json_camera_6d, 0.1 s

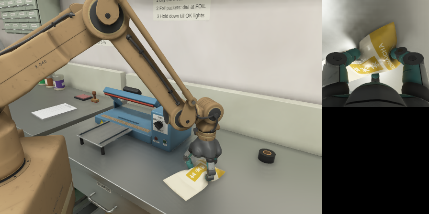R 152 213 761, 0 93 36, 94 12 -32, 74, tips 0 -46 120, 41 24 120, -41 24 120. Camera 501, 0 -93 -36
{"arm": {"position": [0.152, 0.213, 0.761], "rotation": [0.342, -0.335, 0.878, 0.940, 0.123, -0.319], "gripper": 0.074, "thumb": [0.000, -0.046, 0.120], "index": [0.041, 0.024, 0.120], "middle": [-0.041, 0.024, 0.120]}}

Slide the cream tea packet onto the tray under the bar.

{"arm": {"position": [0.152, 0.214, 0.762], "rotation": [0.342, -0.335, 0.878, 0.940, 0.124, -0.319], "gripper": 0.057, "thumb": [0.000, -0.043, 0.118], "index": [0.036, 0.021, 0.119], "middle": [-0.037, 0.021, 0.119]}}
